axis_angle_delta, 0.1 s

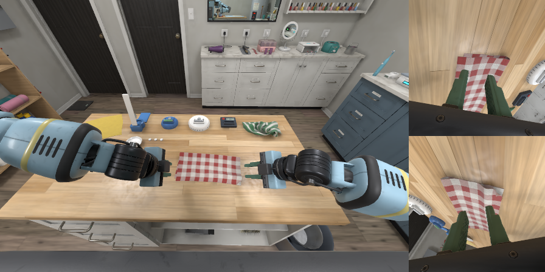R 435 -164 928, 41 51 -76, -88 0 -48, 28. L 432 132 943, 46 -20 -87, 88 0 47, 27. Base. Head 0 45. Camera 150 0 1394, 71 0 -71, 0 -100 0

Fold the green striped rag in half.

right position: 0.4 -1.0 2.5; rotation: -0.34 0.92 -0.17 8.7
left position: 0.3 0.7 2.2; rotation: 0.00 1.00 0.01 7.5; gripper: 2.8
base: 0.0 0.0 0.0
